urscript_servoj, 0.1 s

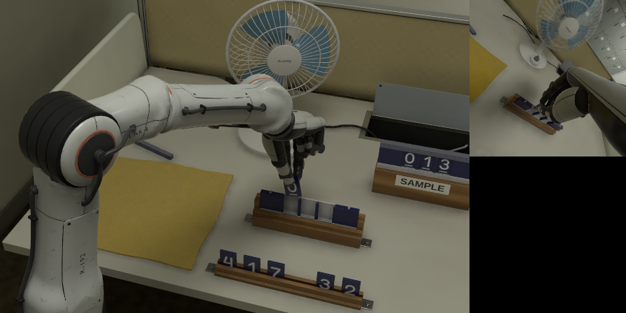R joints 6 4 111 5 31 -43, 651 -28 151, 6 -16 -99, 96 28 1, 0, tips 22 56 176, 34 77 178, 10 77 177, -15 60 79, -31 60 72. Torso joints 359. Base. Camera -326 -580 1046, 65 46 -60, 57 -82 -1
servoj([0.0995, 0.0775, 1.9297, 0.0911, 0.5469, -0.7456])
rq_move(255)
set_thumb([0.022, 0.056, 0.176])
set_index([0.034, 0.077, 0.178])
set_middle([0.010, 0.077, 0.177])
set_ring([-0.015, 0.060, 0.079])
set_little([-0.031, 0.060, 0.072])
set_torso([0.359])
set_base([0.000, 0.000, 0.0000])

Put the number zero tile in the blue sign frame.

servoj([0.0974, 0.0845, 1.9360, 0.0982, 0.5337, -0.7445])
set_thumb([0.023, 0.070, 0.171])
set_index([0.032, 0.070, 0.175])
set_middle([0.009, 0.070, 0.174])
set_little([-0.030, 0.059, 0.072])
